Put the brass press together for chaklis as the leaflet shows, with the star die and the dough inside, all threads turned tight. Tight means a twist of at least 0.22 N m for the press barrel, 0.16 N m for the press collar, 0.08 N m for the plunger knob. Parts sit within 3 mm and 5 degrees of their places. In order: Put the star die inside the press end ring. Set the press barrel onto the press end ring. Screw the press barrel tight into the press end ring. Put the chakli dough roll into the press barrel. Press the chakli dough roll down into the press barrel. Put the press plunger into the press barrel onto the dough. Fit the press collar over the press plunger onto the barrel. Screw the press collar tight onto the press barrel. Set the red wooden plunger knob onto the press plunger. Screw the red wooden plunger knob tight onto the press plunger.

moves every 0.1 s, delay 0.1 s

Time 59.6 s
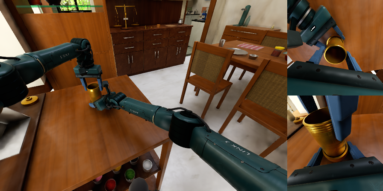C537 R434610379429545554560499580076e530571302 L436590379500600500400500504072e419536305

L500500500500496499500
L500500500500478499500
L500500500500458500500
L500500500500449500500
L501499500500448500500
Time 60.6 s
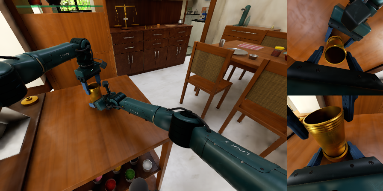C537 R434610379429545554560499580076e530571302 L436590379500600501470501404072e419536305

L500499500500448500500
L500500500500448500500
L500500500500448500500
L500500500500447500500e500496499
L500500501500448500500
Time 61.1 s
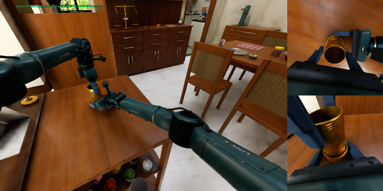C537 R434610379429545554560499580076e530571302 L436590379500600500564500423072e419536305

L500500501500448500500
L500500500500447500500
L500500500500447500500
L500500500500448500500
L500500500500448500500
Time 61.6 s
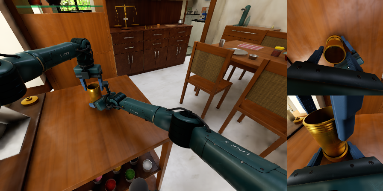C537 R434610379429545554560499580076e530571302 L436590379500600500599500511072e420535305

L500500500500448500500
L500500500500448500500
L500500500500448500500
L500500500500448500500
L500500500500449500500
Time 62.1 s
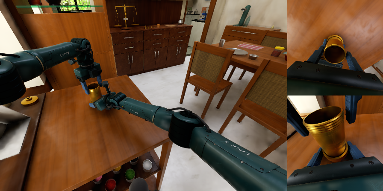C537 R434610379429545554560499580076e530571302 L436590379500600501546499589072e420534305

L500500500500461500500
L500500500500475500500
L500500500500487500500
hold
hold
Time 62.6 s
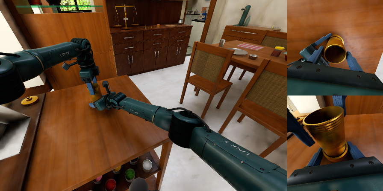C537 R434610379429545554560499580076e530571302 L436590379500600501485499599072e420534305

L500500500500500500460
L500500500500500500460
L500500500500500500460
L500500500500500500460
L500500500500500500490
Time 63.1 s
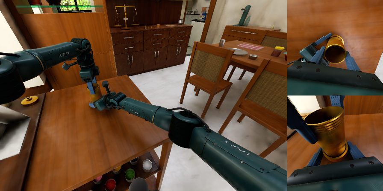C537 R434610379429545554560499580076e530571302 L436590379500600501485499599062e420534305

L500500500500500500490
L500500500500500500490
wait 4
L500500500500521500500e501497500
L500501500500542500500
L500502500500550500500
L500502500500550500500
L500502500500550500500
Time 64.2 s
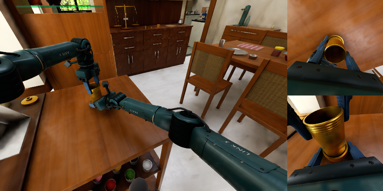C537 R434610379429545554560499580076e530571302 L436590379500600501534499594062e420533305

L500502501500550500500
L500502501500550500500
L500502501501550500500
L500502501501550500500
L501502501501551500500
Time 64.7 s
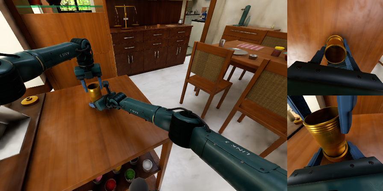C537 R434610379429545554560499580076e530571302 L436590379500600500596500528062e419534305

L501502501500551500500
L501502501500550500500
L502502501501550500500
L502502501501550500500
L502502501500550500500
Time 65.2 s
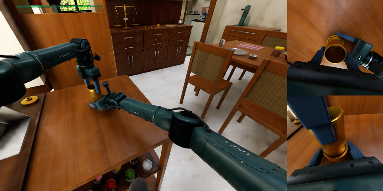C537 R434610379429544554560499580076e530571302 L436590379500600501579500439062e419535305

L502502501500550500500
L502502501500551500500
L502502500500551499500
L502502500500550499500
L503502500500549499500
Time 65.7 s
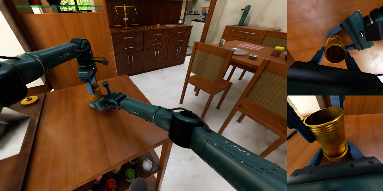C537 R434610379429544554560499580076e530571302 L436590379500600500496500400062e419536305

L503502500500540500500
L503502499500530499500
L502502499500523499500
L502503499500520499500
L502502499500517499500
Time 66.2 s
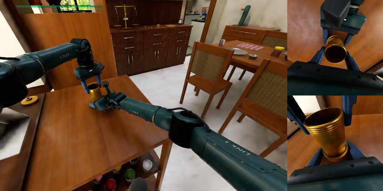C537 R434610379429544554560499580076e530571302 L436590379500600501435500424062e419537305

L502503499500514499500
L502503499499509500500
hold
L501502499
hold
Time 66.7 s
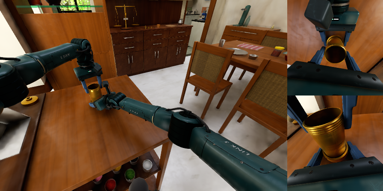C537 R434610380429545555561500579076e529571302 L436590379500600501422500437062e419537306

L500500500500500500500
hold
hold
hold
R500500499500499500518 L500500500500501500515
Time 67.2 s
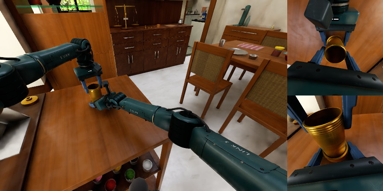C537 R434610380429545554561500579076e530571302 L436590379500600501423500437062e419537305

hold
hold
hold
R501500499
R509498493 L500490500500501500500
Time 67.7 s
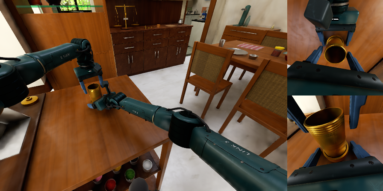C537 R434610379429545554560500580094e530571302 L436590379500600501422500437077e419537306

R519496487 L501478499
R528493487499502499500 L503476489501496499500
R531491491497504498500 L504482477503491499500
R535490495496505496500 L504489468504489499500
R541488500495505496500 L505497460504488499500
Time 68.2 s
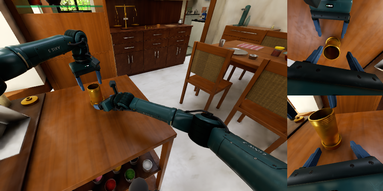C537 R447607374432548555563500577094e547576305 L437581373501600504427503432077e412532302

R547486504495506496500 L505504454504486498500
R550485505495507496500 L503508450504484498500
R552485506495507496500e538488502 L501509450503483497500
R554486507495508496500e538485501 L498509451503483497500
R553488507495508496500 L496508454503482497500
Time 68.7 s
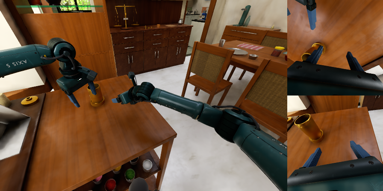C537 R473599376443558559573502569094e567573306 L439583347502599513449512415077e389531287

R553489507495508496500 L494507458503482497500
R554488507496508496500 L493505462503482498500e480501472
R554489507497508496500 L494505465503482498500
R554490507497508497500 L494504468502482498500
R554491507497509497500 L494504471501483498500
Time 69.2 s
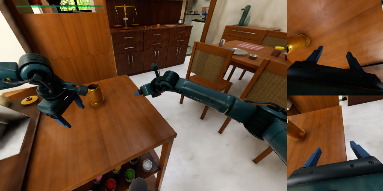C537 R503593379457565562583501557094e586566303 L435586326501598520480520404077e376533271

R554491506498509497500 L495504475502485498500
R554492505498509497500 L496503480502487499500
R554493505498509497500e526489486 L498503485501491499500
R555495505498509498500e525489485 L499501493500496499500
R555495504499509498500e524490484 L500501498499499500500
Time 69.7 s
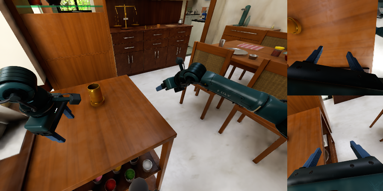C537 R532589382471570566591498542094e601562296 L433588315499597523504523403077e371536261

R555495504499510498500
R555496503499510498500
R555496502500510499500
R555497501500509499500
R555497501500509499500
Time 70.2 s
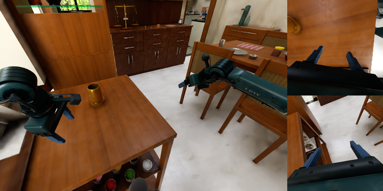C537 R563586384485571569597496524094e613558286 L433588315498597523504523403077e371536261

R555497501500510500500
R554497500500510500500
R555497498500509500500
R555497498500509500500
R555497498501509500500
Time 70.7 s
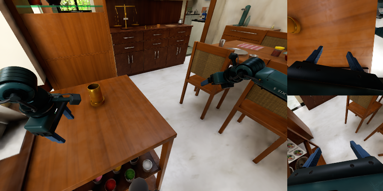C537 R593584383498571570600496507094e621555277 L433588315498597522504523403077e371535261

R555496497501509501500
R555495496500508501500e508492488
R554495496500508501500e507492488
R553495496501508501500
R551496496500508501500
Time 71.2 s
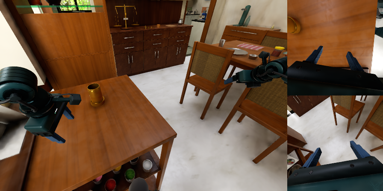C537 R625582381508570571599498490094e627551268 L433588315498597522504522403077e371535261

R546495496500507501500
R538495497500506501500
R527497498500505501500
R512499499
R503499500
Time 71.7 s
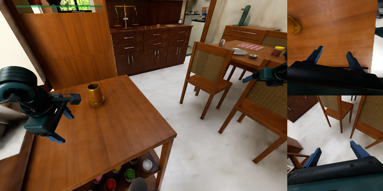C537 R642580380514571569598500481094e627551268 L433588315498597523504523403077e371535261

hold
hold
B500500501
B500501505
B501502511
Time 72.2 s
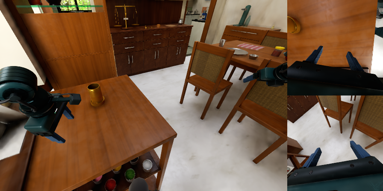C537 R643580380514571569598500480094e627551267 L433588315498597522504523403077e371535262

B501503518
B501504525
B501505532
B502506539
B502508545
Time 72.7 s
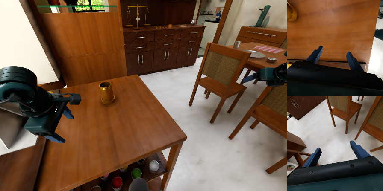C537 R643580380514571569598500480094e628551266 L433588315498597523504523403077e372535263

B503509551
B503510557
B503510562
B503511566
B503512570
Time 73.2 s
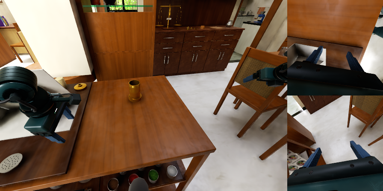C537 R643580380514571569598500480094e629551264 L433588315498597523504523403077e373535264

B503512574
B503513578
B503513579
B503514582
B503514584
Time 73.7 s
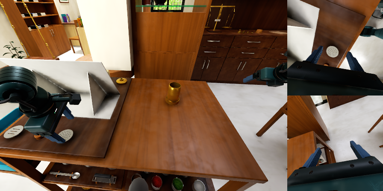C537 R643580380514571569598500480094e629551263 L433588315498597523504523403077e373535265

B503514583
B504514583
B504514583
B503513582
B503513580
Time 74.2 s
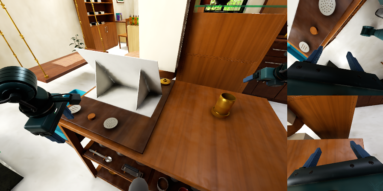C537 R643580380514571569598500480094e629551263 L433588315498597522504523403077e373535265

B503513578
B503513575
B503512572
B503511568
B503511563
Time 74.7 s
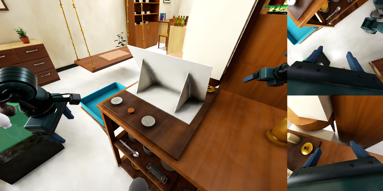C537 R643580380514571569598500480094e629551264 L433588315498597523504523403077e373535264

B503510559
B502509553
B502508548
B502507541
B502505535
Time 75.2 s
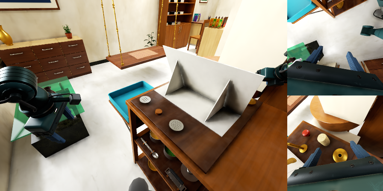C537 R643580380514571569598500480094e628551266 L433588315498597523504523403077e372535263

B501504528
B501503521
B501503514
B501501507
hold
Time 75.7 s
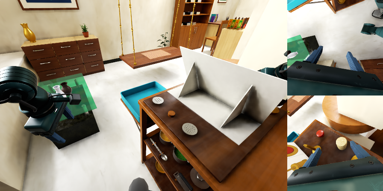C537 R643580380514571569598500480094e627551267 L433588315498597523504523403077e372535262

hold
hold
hold
R506504497500500500491
R513508494500500500482
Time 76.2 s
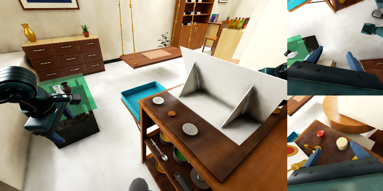C537 R643580380514571569598500481094e627551268 L433588315498597522504523403077e371535261

R516509493
R514510494
R509512500
R505512507
R501509507
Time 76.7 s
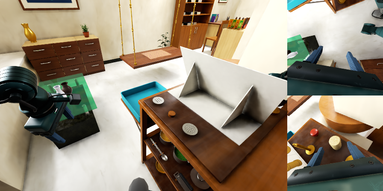C537 R650586378514571569598500480076e628552266 L433588315498597523504523403077e371535262

hold
hold
hold
R501506507500500500497
R502512514500500499500
R502516517500500499497
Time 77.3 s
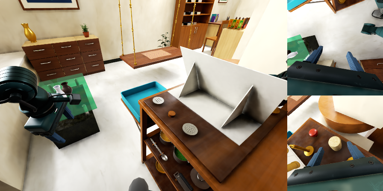C537 R650588380514571569598500480074e626553269 L433588315498597523504523403077e371535262

R503516515
R502513511500500500497
R501510508
R501505504500500500497
hold
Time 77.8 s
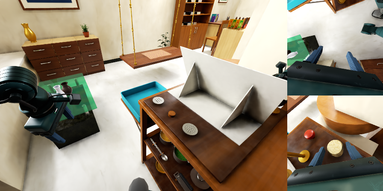C537 R651595387514571569598499481068e621556278 L433588315498597523504523403077e371535261

R500500500500500500497
hold
R500500500500500500497
R500500500
R500500500500500500497
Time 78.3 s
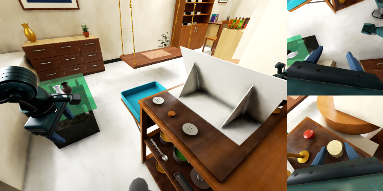C537 R651596388514571569598499481059e620556278 L433588315498597522504523403077e371535261

hold
R500500500500500500497
hold
R500500500500500500497
hold
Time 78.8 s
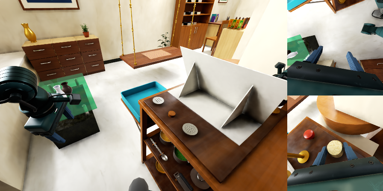C537 R651596388514571569598499481053e620556278 L433588315498597522504523403077e371535262

R500500500500500500497
hold
hold
R500500500500500500497
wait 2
R501486499500502500497
R503472496500506500500
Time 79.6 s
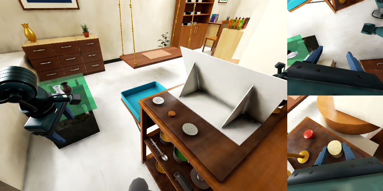C537 R651596388514571569598499480046e620556278 L433588315498597522504523403077e371535261

R509464488499514501500
R514465480499520501500
R514470480500519500497
R510476485500514500500
R505487493500508500500
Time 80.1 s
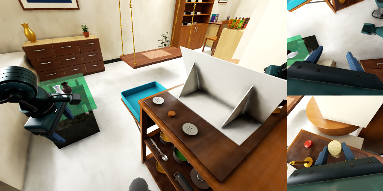C537 R657578380532571562589500454044e624550273 L433588315498597522504523403077e371535262

R502495498
hold
R500500500500500500497
B500500499
B501502494
B504505485
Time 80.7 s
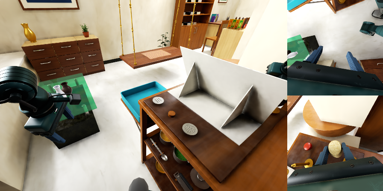C537 R658576379535572560587500450042e625549273 L433588315498597522504523403077e371535261

B507508473
B509511462
B512514451
B514516443
B516518436
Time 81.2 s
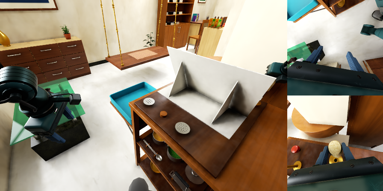C537 R658576379535571560587500450042e624549275 L433588315498597523504523403077e371535258

B517520430
B519521426
B520522423
B520522422
B519521423
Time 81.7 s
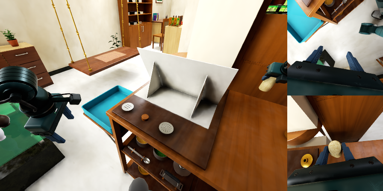C537 R658576379535572560587500450042e625549275 L433588315498597522504522403077e372535257

B519521424
B518520429
B516519434
B514517441
B512514449
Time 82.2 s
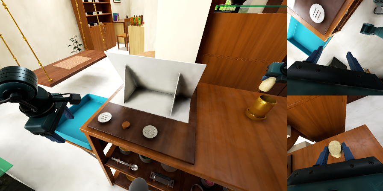C537 R658576379535572560587500450042e625549275 L433588315498597522504522403077e371535258

B510511459
B507509470
B505506481
B502503491
hold
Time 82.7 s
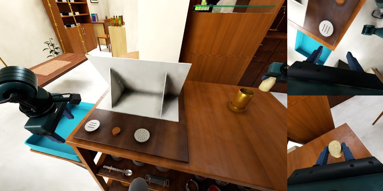C537 R658576379535571560587500450042e625549273 L433588315498597522504522403077e371535261

hold
hold
hold
R488491497501499499500
R475481494501498499500
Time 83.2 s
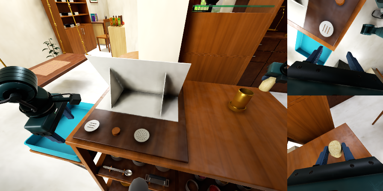C537 R657576379535571560587500450042e625549272 L433588315498597522504523403077e371535261

R465475492501497499500
R460475491500497500500
R458484488500497500500
R460494487499496501500
R469503489
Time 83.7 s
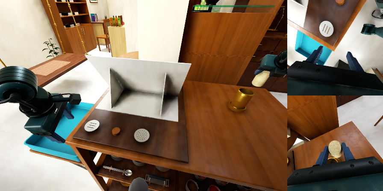C537 R637566373533570563589499455042e628547267 L433588315498597522504522403077e371535261

R478506491500498501500
R488505495
R496501498
hold
hold
R494504496
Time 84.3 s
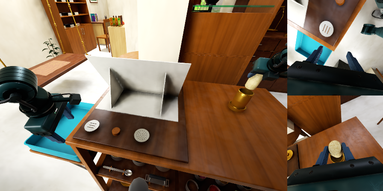C537 R629568370530571564590500457042e629547264 L433588315498597522504523403077e371535261

R489509493
R491511495
R495511498
R498514499
R500517499499500500500
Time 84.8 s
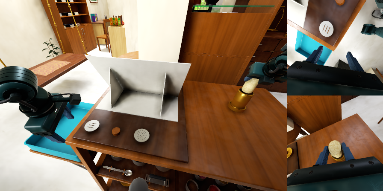C537 R625572368530571564590500457042e629548263 L433588315498597522504523403077e371535261

R500519500
R500519500
R500517499
R500511499
R500505500
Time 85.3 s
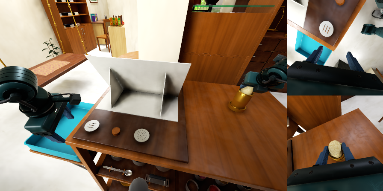C537 R625582368530572563590499457042e630550262 L433588315498597522504523403077e371535261

R500501500
hold
hold
R500500500500500500518
hold
hold
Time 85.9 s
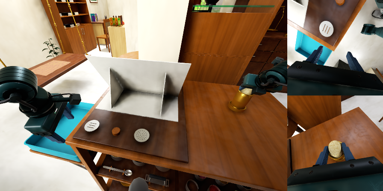C537 R625583368530572563590499457045e630550261 L433588315498597522504523403077e371535261

hold
hold
hold
R498499500496500501500
R496498500492500503500
R492498502489500506500
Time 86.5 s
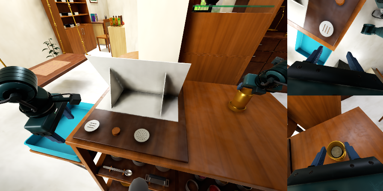C537 R625583368530573561590499457060e629550262 L433588315498597523504523403077e371535262

R490501502487500507500
R488501503486500507500
R487501503485500507500
R487501503485500507500
R488501502487500506500e485494524
